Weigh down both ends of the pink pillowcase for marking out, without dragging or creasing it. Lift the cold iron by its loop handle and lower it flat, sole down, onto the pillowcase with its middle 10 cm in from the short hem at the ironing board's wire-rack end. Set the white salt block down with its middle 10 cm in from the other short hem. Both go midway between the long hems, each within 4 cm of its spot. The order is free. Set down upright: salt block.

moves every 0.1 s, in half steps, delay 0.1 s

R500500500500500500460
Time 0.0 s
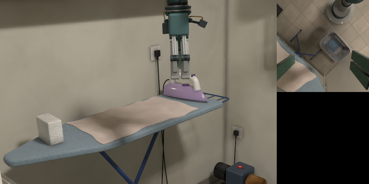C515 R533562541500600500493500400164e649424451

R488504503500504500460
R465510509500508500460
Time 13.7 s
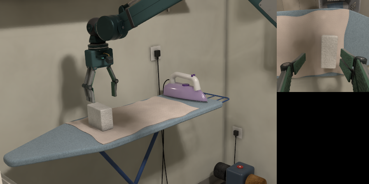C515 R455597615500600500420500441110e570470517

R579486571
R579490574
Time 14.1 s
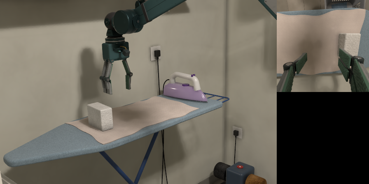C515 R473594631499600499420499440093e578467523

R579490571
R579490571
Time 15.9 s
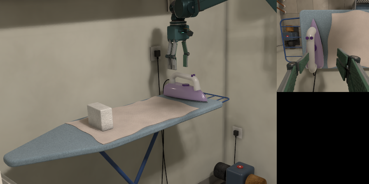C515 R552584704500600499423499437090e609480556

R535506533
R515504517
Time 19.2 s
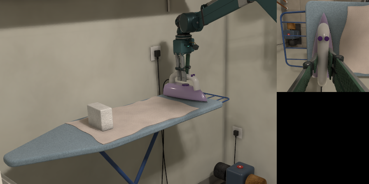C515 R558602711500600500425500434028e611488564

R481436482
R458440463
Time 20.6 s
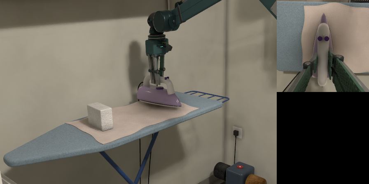C515 R520599680500600500425500434028e597476546

hold
hold
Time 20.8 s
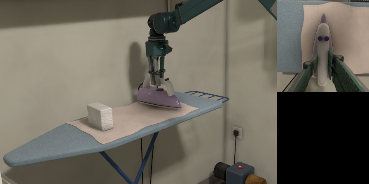C515 R520600680500600500425500434028e596476547

R500490500
hold
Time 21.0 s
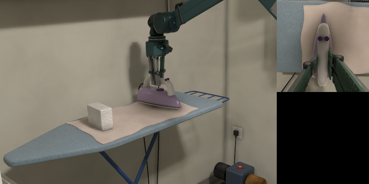C515 R520600680500600500425500434028e596476547

hold
hold
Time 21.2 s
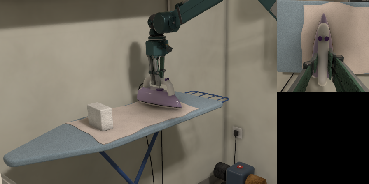C515 R520600680500600500425500434028e596477547

hold
hold
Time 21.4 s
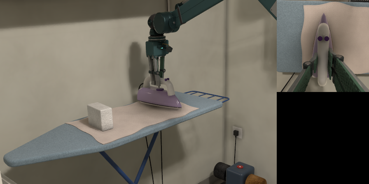C515 R520600680500600500425500434028e596477547

R500496497
R498502499
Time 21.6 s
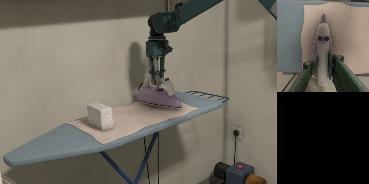C515 R520600680500600500425500434028e596477547

R500504500
R503502500
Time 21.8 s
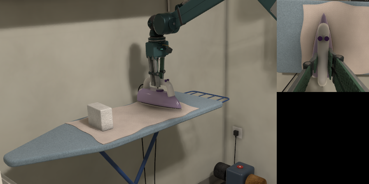C515 R520601680500600500425500434028e596477547

R501500498
R500500500
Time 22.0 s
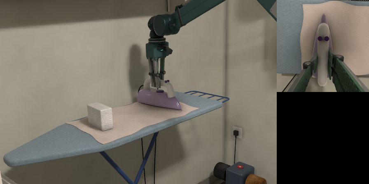C515 R520603680500600500425500434028e596477547

R500500500
R500492500
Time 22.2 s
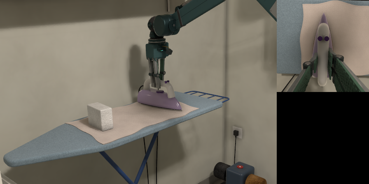C515 R520603680500600500425500434028e596477548

hold
hold
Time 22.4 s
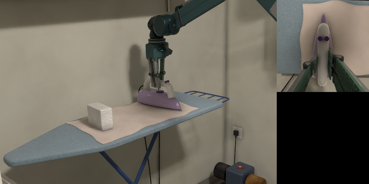C515 R520603680500600500425500434028e596477548

hold
hold
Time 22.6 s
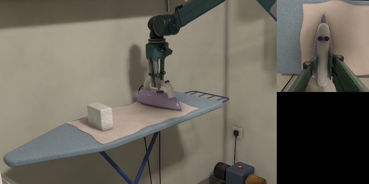C515 R520603680500600500425500434028e596477548

hold
hold
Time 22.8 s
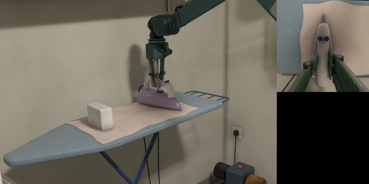C515 R520603680500600500425500434028e596477548

hold
hold
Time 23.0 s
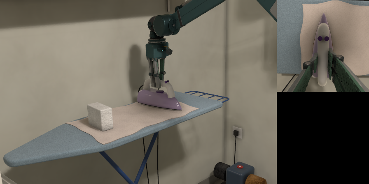C515 R520603680500600500425500434028e596477548

R501500498500500500540
R501500498500500500540
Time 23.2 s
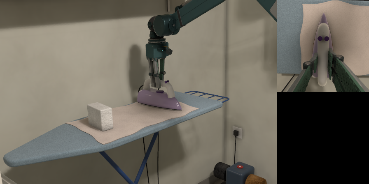C515 R520603680500600500425500434028e596477548

R500500500499500502540
R500500500499500502540
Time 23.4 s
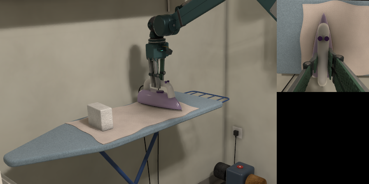C515 R520603680500600500425500434028e596477547

R500500500500500500540
R500500500500500500540
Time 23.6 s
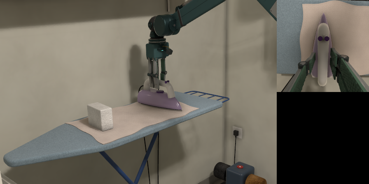C515 R520603680500600500425500434059e596477548

R500500500500500500522
hold
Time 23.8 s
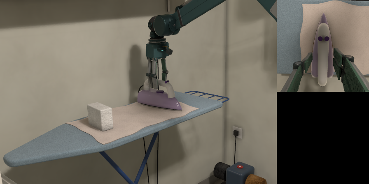C515 R520603680500600500425500434068e596477548

hold
hold
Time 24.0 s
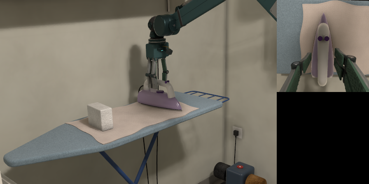C515 R520603680500600500425500434085e596477548

R500496500
R500476500
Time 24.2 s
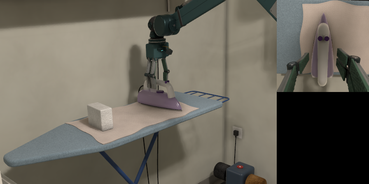C515 R520603680500600500425500434090e596477548

R501452498
R504426495
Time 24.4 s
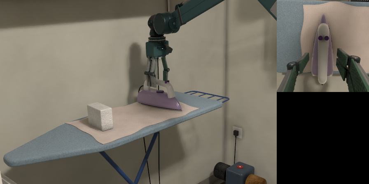C515 R520599680500600500425500434090e596477547

R510412490
R530424465
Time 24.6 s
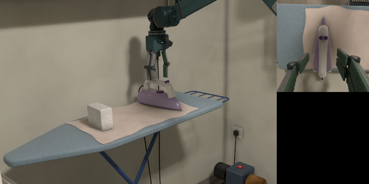C515 R521590679500600500425500434090e597474545

R550446442
R559468434
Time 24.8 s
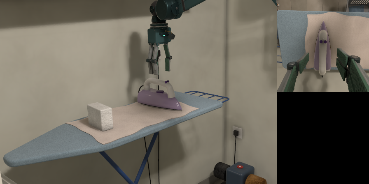C515 R525582674500600500425500434090e600468541

R555482439
R544492453
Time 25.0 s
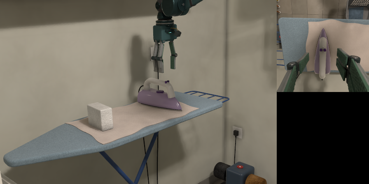C515 R531579667499600501425500434090e605460533

R530494468
R515498484
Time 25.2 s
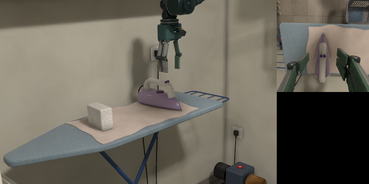C515 R535579662499600502425500434090e609455528

hold
hold
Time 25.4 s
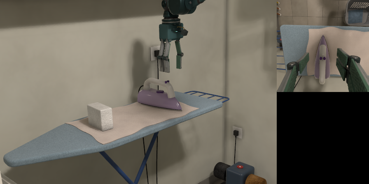C515 R537578661499600501425500434090e610453526

hold
hold
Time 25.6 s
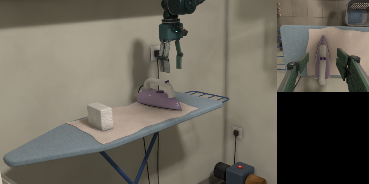C515 R537578661500600500425500434090e610454527

hold
hold
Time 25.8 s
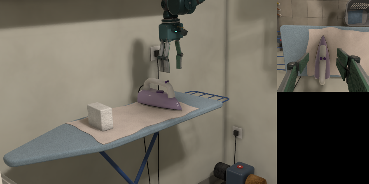C515 R537578661500600500425500434090e610454527

hold
hold
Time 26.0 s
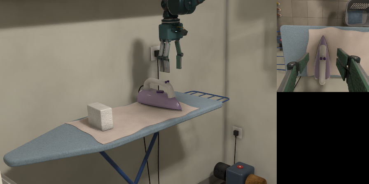C515 R537578661500600500425500434090e610454527

hold
hold
